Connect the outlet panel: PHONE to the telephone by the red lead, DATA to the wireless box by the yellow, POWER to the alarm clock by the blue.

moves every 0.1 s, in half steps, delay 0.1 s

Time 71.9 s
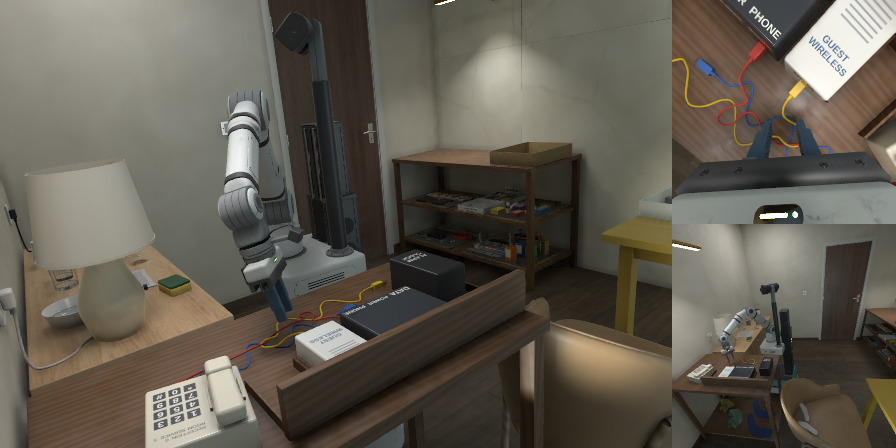C516 R464607462523597498494500400034e443509544

R584508589501430496500
R581510589500430497500
R574512579501436499500
R563514567501444499500
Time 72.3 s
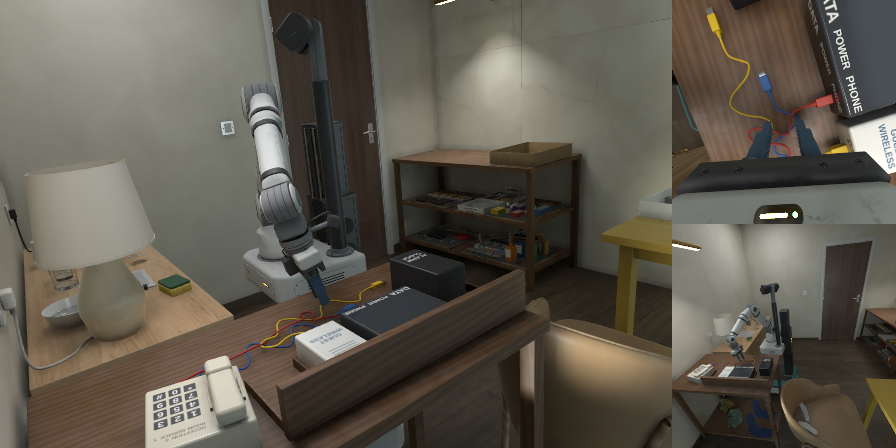C516 R482609480523597510542500409034e451504550

R545514549503462497500
R528512531501482499500
R513508516501494499500
hold
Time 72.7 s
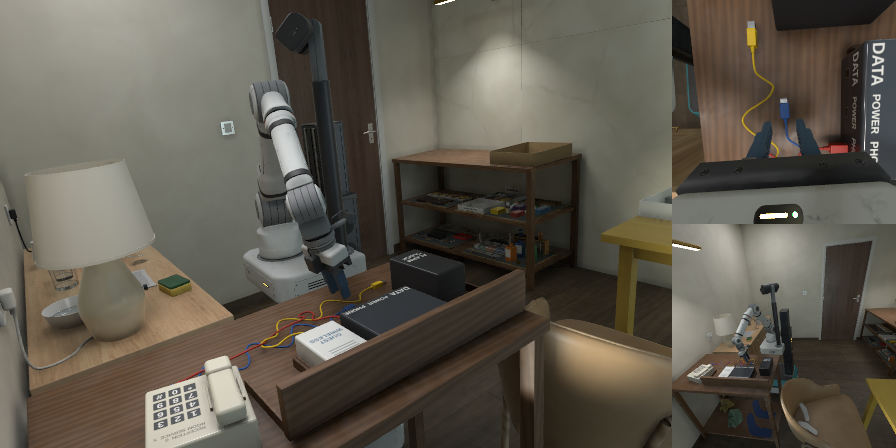C516 R490612489520597516562500421034e456503552

R500500500500500500500
hold
R501500499
R506510500
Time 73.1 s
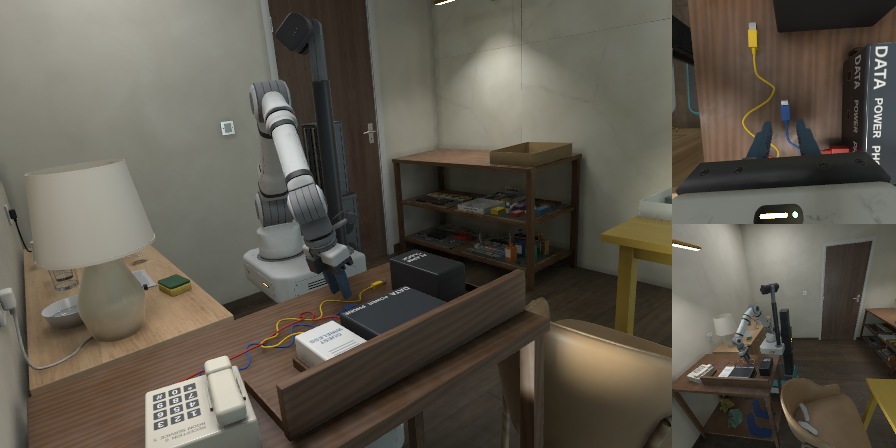C516 R490612489520597517562500421034e457503553

R510524504
R513538507
R511544506499502499500
R507538504
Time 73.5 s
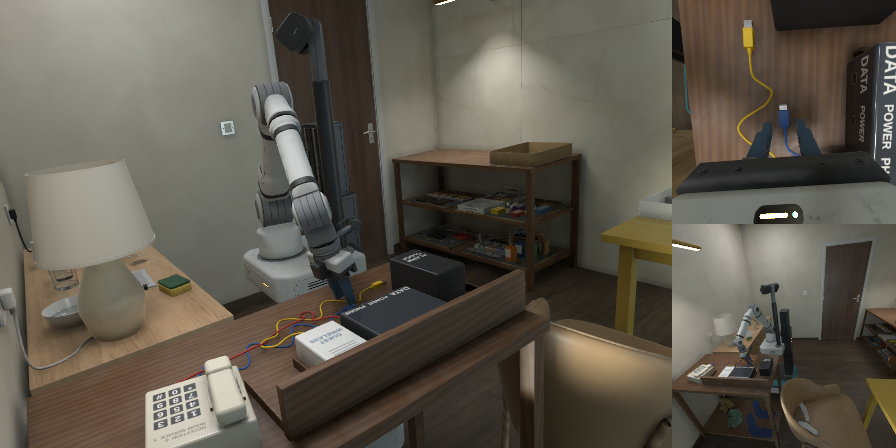C516 R492618490520597516562500421034e458505551

R503526503
R501512501
hold
R500500500
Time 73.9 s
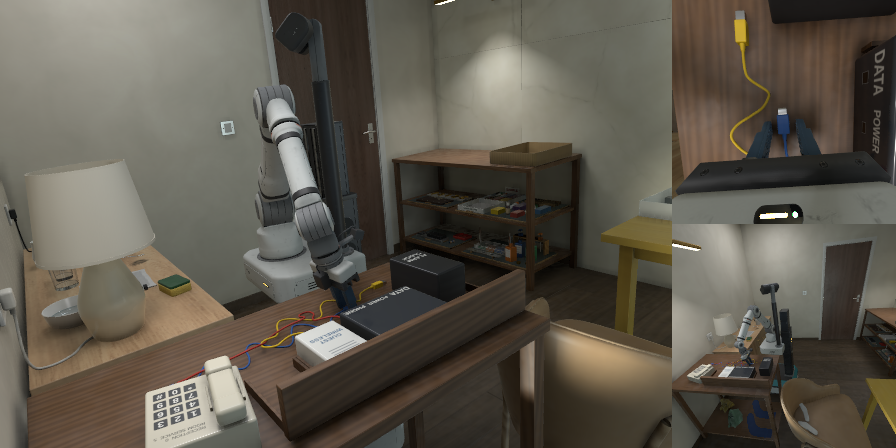C516 R493622491521596516561500421034e459507549

hold
R500500500499500501466
hold
hold
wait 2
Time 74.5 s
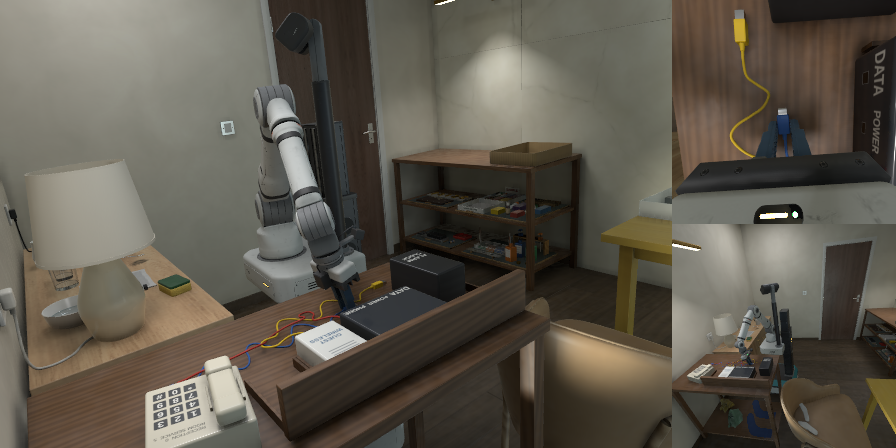C516 R493622491520597515561499421017e459507549

hold
hold
R501486499
R501470496
R509456489500516500500
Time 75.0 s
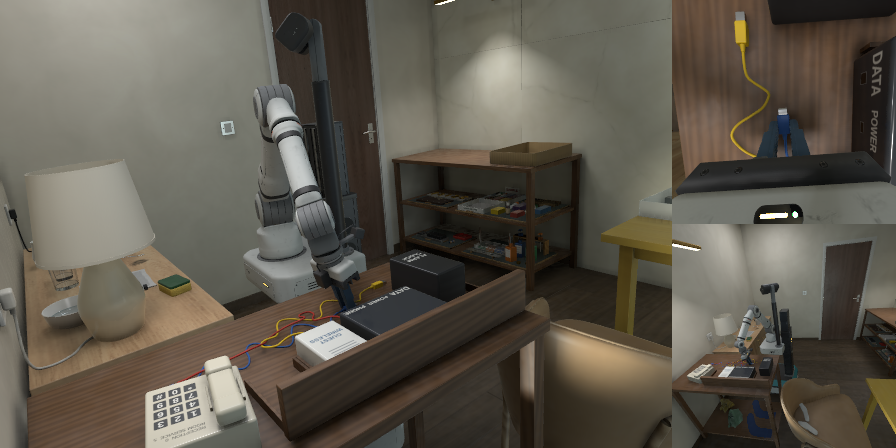C516 R493621490520597515561499421016e459506549

R516452482500540500500
R519460479500558500500
R517474480500564500500
R514486483500568500500
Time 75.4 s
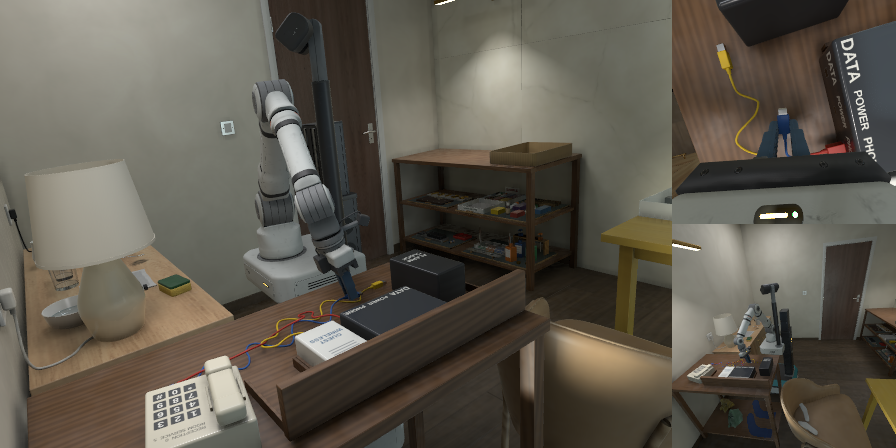C516 R496612487524597509536499407016e458503553

R511494486500568500500
R507498490500568500500
R504500490500568500500
R503504494500570500500
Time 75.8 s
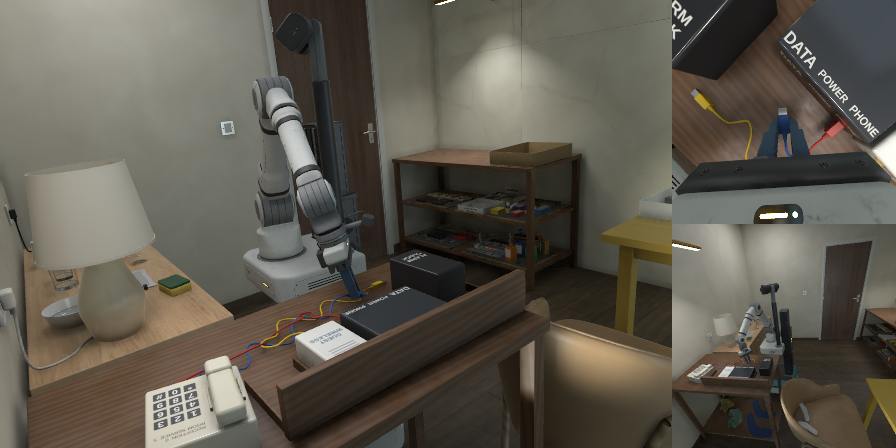C516 R498611484526597497489500401016e458501556

R501506496500570500500
R501510496499570501500
R501512496499568501500
R501514496500564500500
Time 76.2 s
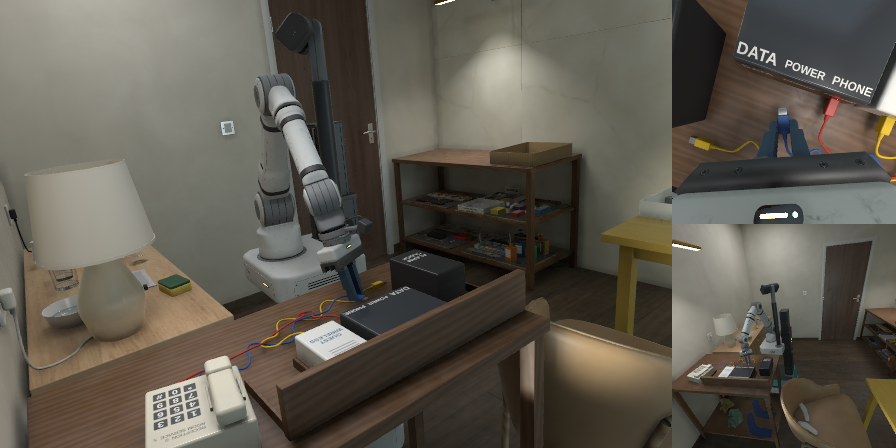C516 R498613483521597484443499418016e459500559

R504516493500556500500
R507518487500538500500
R512518483500518500500
R509512486
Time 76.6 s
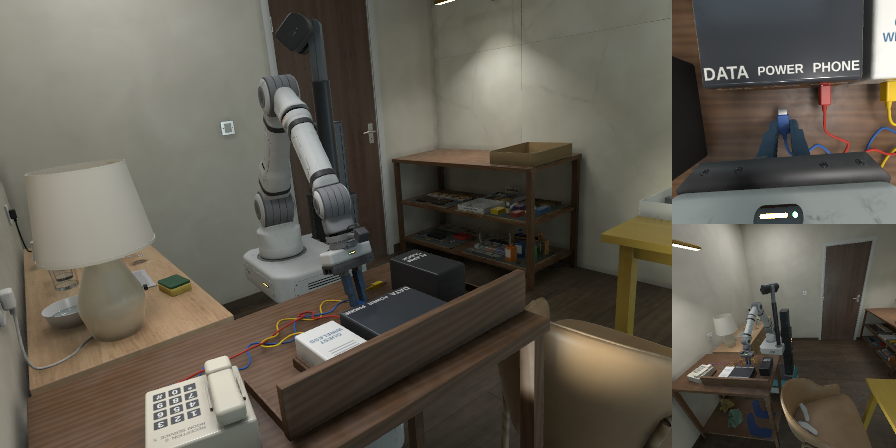C516 R500616481515597478419499441016e462500559

hold
hold
hold
R504498493
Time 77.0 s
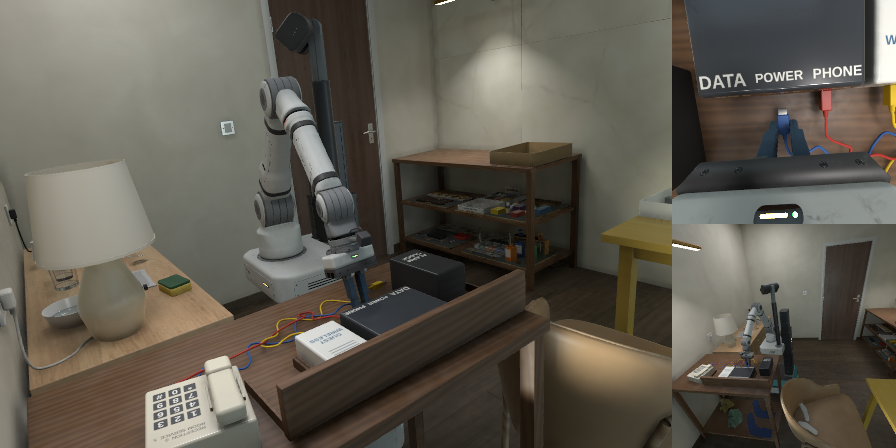C516 R501617480515597478419499442016e463502557

R509498486501502499500
R513498482
R513500482
R512500483
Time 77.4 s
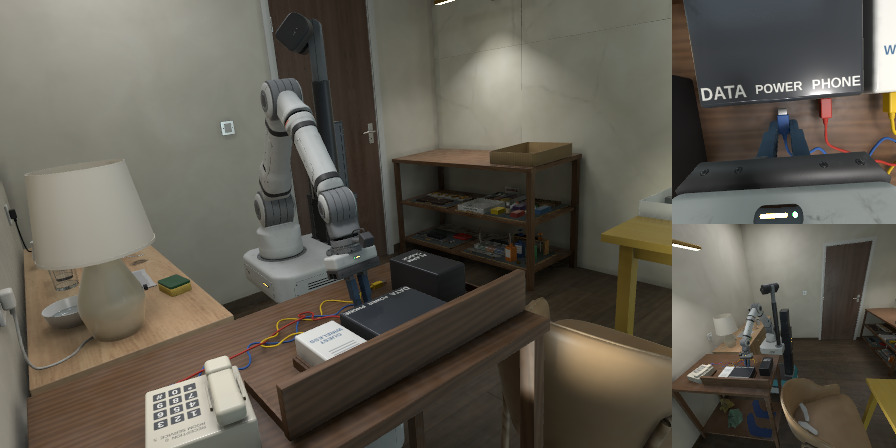C516 R502617477515597479418500443016e464503556

R510498485
R509498489
R510500487
R512498483
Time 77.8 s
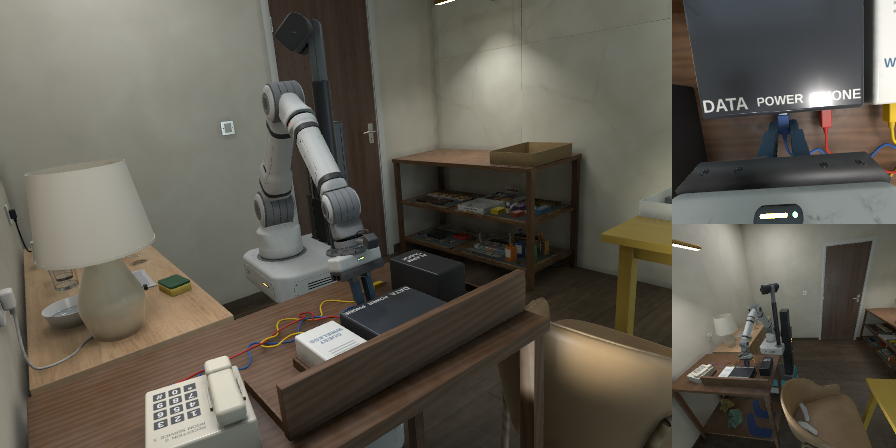C516 R504617475515597479418500443016e465505554

R513498482
hold
hold
R503500494
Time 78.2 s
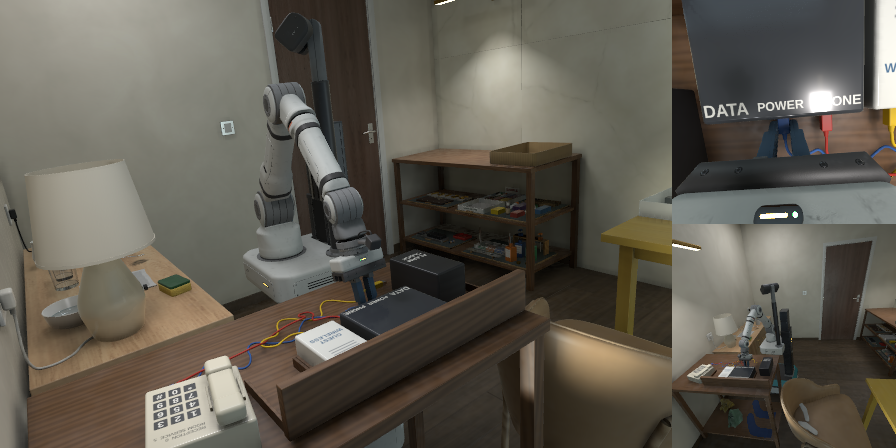C516 R505617474514597481418500443016e466506553

R499500501
R497500503
hold
hold
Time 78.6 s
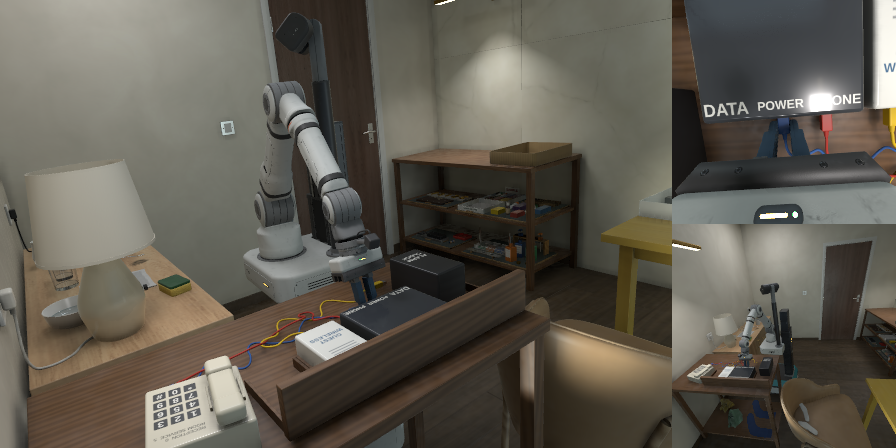C516 R505617474515596478418500443016e465505553

R500498500500500500500
hold
hold
hold
R500500500500500500518
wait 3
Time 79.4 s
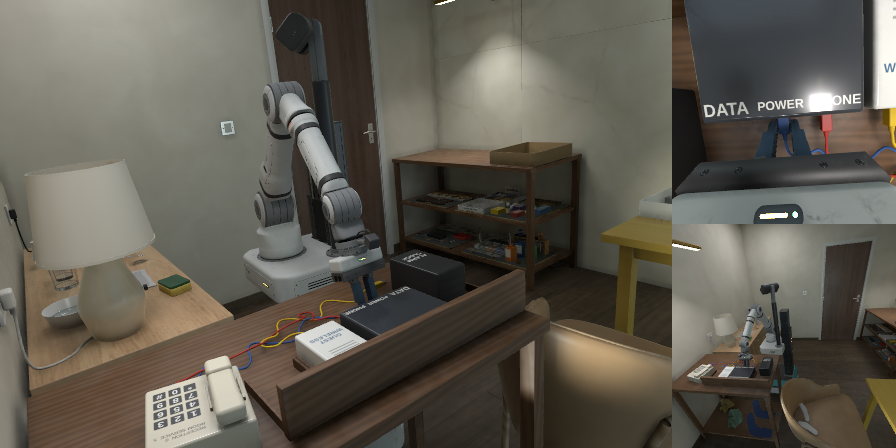C516 R505617474515597479418500442023e465505553

hold
hold
R500494503
R500482508
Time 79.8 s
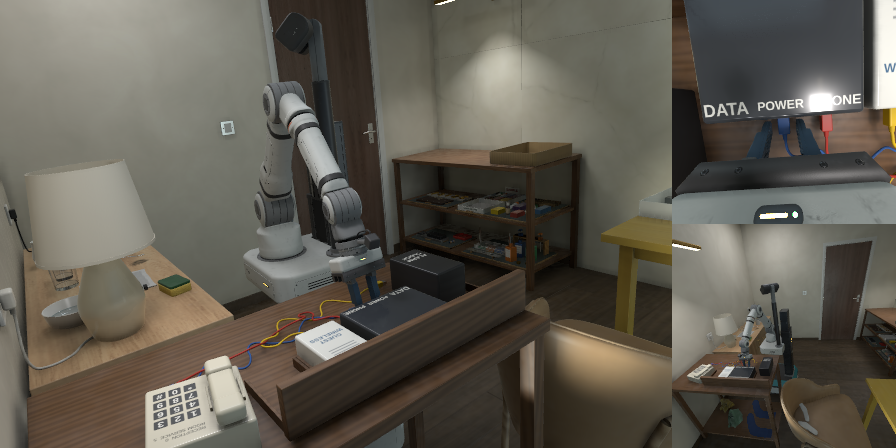C516 R505617474515597479418500442034e465505553

R503472520500492500500
R505470537500470500500
R508474551500450500500
R508480560501440499500
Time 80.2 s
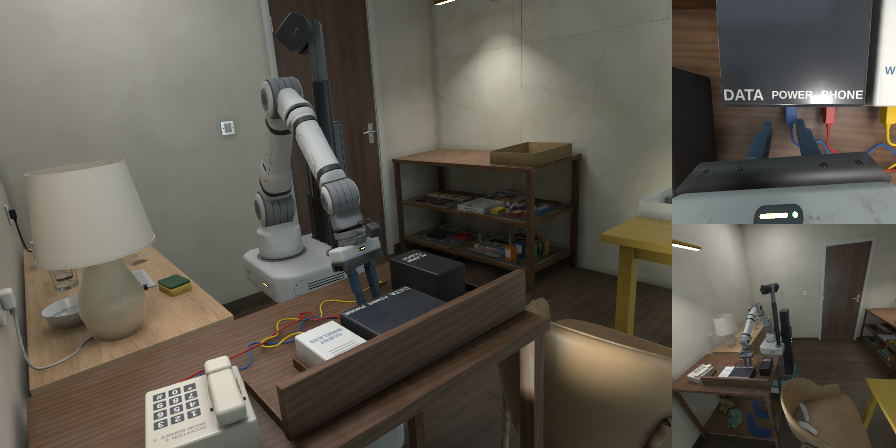C516 R505612479518596481426500432034e464502557

R508486560501438499500
R508492560500436500500
R508494560500436500500
R508496560500436500500
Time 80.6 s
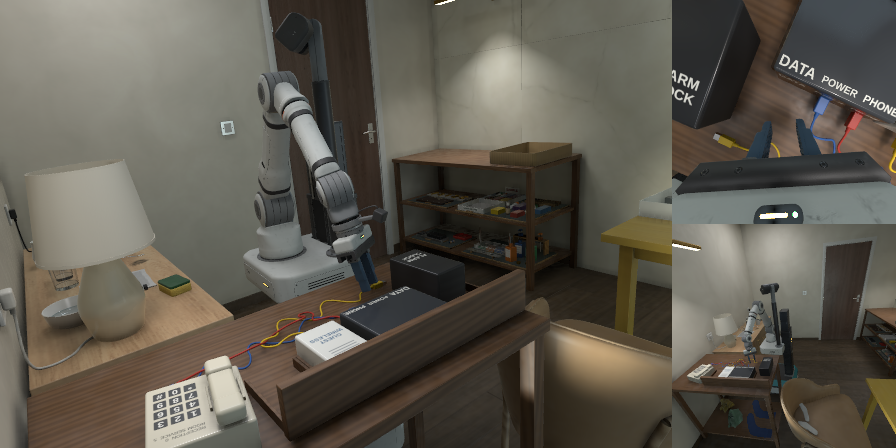C516 R507610491524597490462500407034e461498563

R508498560503436500500
R508500560503436500500
R506500558500436500500
R503502558499436499500
